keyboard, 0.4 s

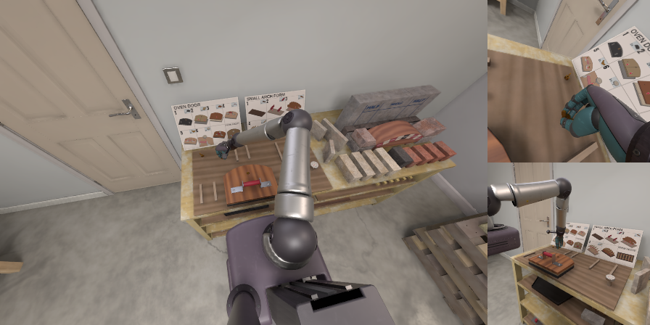R -131 833 602, 0 100 0, -88 0 47, 6, tips 17 35 124, 21 56 125, 4 57 126, -13 51 122, -28 52 110. Base. Camera 1681, 0 83 56, 100 0 0

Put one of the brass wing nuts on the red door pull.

> d44 r70 s30 e5 x6 thumb 0 2 -1 index -1 -1 -1 middle 0 -1 -1 ring 1 -1 -1
